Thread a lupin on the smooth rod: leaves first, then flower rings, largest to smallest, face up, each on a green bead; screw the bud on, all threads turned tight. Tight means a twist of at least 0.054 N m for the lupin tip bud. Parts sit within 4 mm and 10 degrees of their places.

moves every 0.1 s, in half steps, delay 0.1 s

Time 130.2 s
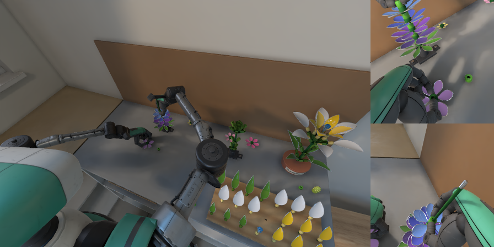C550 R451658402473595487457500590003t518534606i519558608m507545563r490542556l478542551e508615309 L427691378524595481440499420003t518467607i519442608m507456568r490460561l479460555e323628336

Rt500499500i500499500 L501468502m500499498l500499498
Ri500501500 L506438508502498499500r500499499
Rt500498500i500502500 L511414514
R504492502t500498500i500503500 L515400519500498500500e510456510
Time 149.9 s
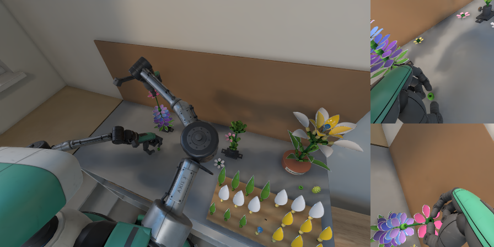C550 R452626403516599504477500597004t518533607i519558609m507545563r490543556l478541551e500594310 L443686364523595479433500426012t518472607i517434608m506457574r490459566l479461559e333640336

R500520500498500510500 L504526515e510502502
R502518499495500519500 L502520506t500497499i500503500
R502516499491500530500 L500512503t500495499i501505500
R501514502491500536500
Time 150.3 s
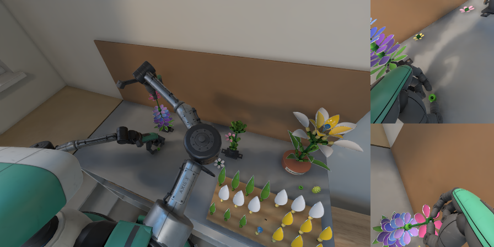C550 R452631403508600502477500597004t518533607i519558609m507545563r490543556l478542551e503598310 L445692367523595480434500425010t518470606i518435608m506457574r490459566l479461559e335642337

R500512500492500538500 Lt500497500i501505500
R500514500491500536500 Li500505500
R499526498493500532500 Li500502500
R497542500495500525500 Lt500500499i500502499r500500499
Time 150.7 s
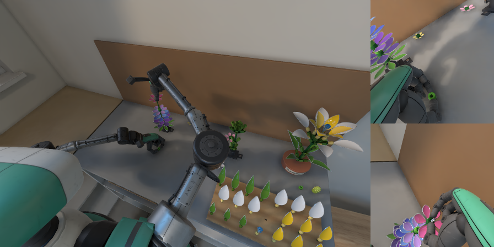C550 R452633403485599496477500597004t517533607i519558609m507545563r490543556l478542551e506604309 L445692367523595480434500425004t518467606i518440608m506457574r490459566l479461559e335642337

R497558500497500515500e516532492 Lt501497497i501504497m500500497r500500497l500500498
R497566500 Lt501494496i501506496
R497558500 Lt500495497m500500497r500500497l501500497
R497538500 Lt500494498i501507497m500500497r500500497
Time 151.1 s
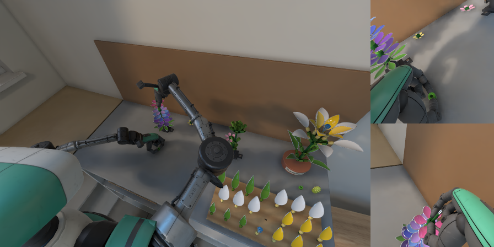C550 R451645403473596494477500597004t517533607i519558609m507545563r490543556l478542551e510612308 L445692367523595480434500425003t519466605i518441607m506457571r490460564l479461558e335642337

R497518500 Lm500500497r500500497l501500498
Lt500494498m500500497r500500497l500500498
Lt500493497i502508496m500500497r500500497l500500498
hold
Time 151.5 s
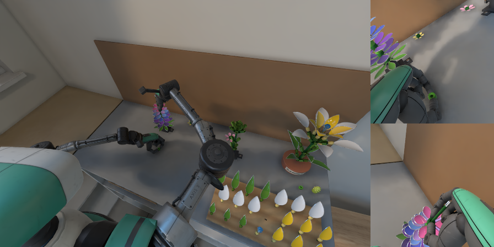C550 R451648402473596494477500597004t517533607i519558609m507545563r490543556l478541551e510613307 L445692367523595480434500425002t518466606i518441608m506456568r490460561l479460555e335642337

Lm500500497r500499497l500499498
R500500500500500500500
hold
Lm500499498r499499499l500499499
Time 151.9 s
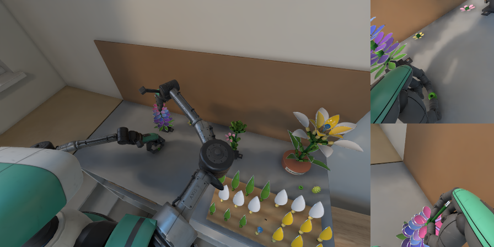C550 R451648403472596494477500597004t517533607i519558609m507545563r490543556l478542551e510613307 L445692367523595480434500425002t518466606i519441608m506456564r490459557l479460552e335642337

hold
hold
Lr500498499l500499499
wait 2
Rt502506497i501494497 L500478500
Rt500502499i500498499 L500454503
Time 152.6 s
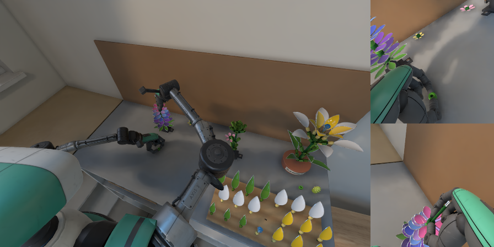C550 R451648403473596494477500597004t517533607i519558609m507545563r490543556l478542551e510613307 L445692367523595480434500425003t518466606i519441608m506455563r490457556l478458551e335642337

Rt500499500i500501500 L498426510
R500498500t500498500i500502500 L496410517
R510488502t500497500i500503500 L495398522
R524478504499502498500t500494501i499507500m500499504r500498502l500499502 L495398525e504452515
